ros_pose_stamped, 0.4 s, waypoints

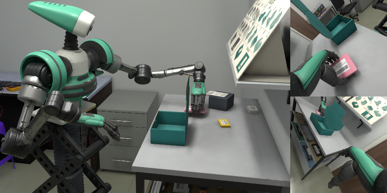R 402 -351 140, 15 15 -98, 65 73 21, 96, tips 15 -12 123, 21 101 126, 4 106 125, -12 107 122, -28 104 103. L 533 389 45, 1 1 -100, -20 98 1, 71, tips 16 -7 125, 21 -94 126, 4 -94 126, -13 -93 121, -27 -89 109. Base. Camera 977 -1225 636, -40 87 -30, 91 41 -1
right_pose: {position: {x: 0.4020, y: -0.3508, z: 0.1399}, orientation: {x: 0.356, y: 0.928, z: 0.098, w: 0.043}}
right_gripper: {position: 0.0960}
right_thumb: {thumb_x: 0.0150, thumb_y: -0.0123, thumb_z: 0.1230}
right_index: {index_x: 0.0211, index_y: 0.1014, index_z: 0.1256}
right_middle: {middle_x: 0.0043, middle_y: 0.1065, middle_z: 0.1254}
right_ring: {ring_x: -0.0125, ring_y: 0.1070, ring_z: 0.1217}
right_little: {little_x: -0.0284, little_y: 0.1039, little_z: 0.1026}
left_pose: {position: {x: 0.5329, y: 0.3892, z: 0.0454}, orientation: {x: -0.100, y: 0.995, z: 0.003, w: 0.004}}
left_gripper: {position: 0.0712}
left_thumb: {thumb_x: 0.0158, thumb_y: -0.0074, thumb_z: 0.1247}
left_index: {index_x: 0.0212, index_y: -0.0936, index_z: 0.1259}
left_middle: {middle_x: 0.0037, middle_y: -0.0935, middle_z: 0.1256}
left_ring: {ring_x: -0.0127, ring_y: -0.0926, ring_z: 0.1215}
left_little: {little_x: -0.0268, little_y: -0.0886, little_z: 0.1093}
base: {forward: 0.0000, left: 0.0000, turn_left: 0.000}

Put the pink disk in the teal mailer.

right_pose: {position: {x: 0.4016, y: -0.3510, z: 0.1401}, orientation: {x: 0.356, y: 0.928, z: 0.098, w: 0.042}}
right_thumb: {thumb_x: 0.0152, thumb_y: -0.0122, thumb_z: 0.1228}
right_index: {index_x: 0.0213, index_y: 0.1057, index_z: 0.1238}
right_middle: {middle_x: 0.0042, middle_y: 0.1057, middle_z: 0.1256}
right_ring: {ring_x: -0.0124, ring_y: 0.1068, ring_z: 0.1215}
right_little: {little_x: -0.0284, little_y: 0.1040, little_z: 0.1025}
left_pose: {position: {x: 0.4668, y: 0.3608, z: 0.1001}, orientation: {x: -0.103, y: 0.995, z: 0.002, w: 0.002}}
left_gripper: {position: 0.0563}
left_thumb: {thumb_x: 0.0149, thumb_y: -0.0237, thumb_z: 0.1239}
left_index: {index_x: 0.0211, index_y: -0.0853, index_z: 0.1268}
left_middle: {middle_x: 0.0039, middle_y: -0.0875, middle_z: 0.1255}
left_ring: {ring_x: -0.0125, ring_y: -0.0890, ring_z: 0.1217}
left_little: {little_x: -0.0275, little_y: -0.0918, little_z: 0.1080}
base: {forward: -0.0001, left: 0.0000, turn_left: 0.000}
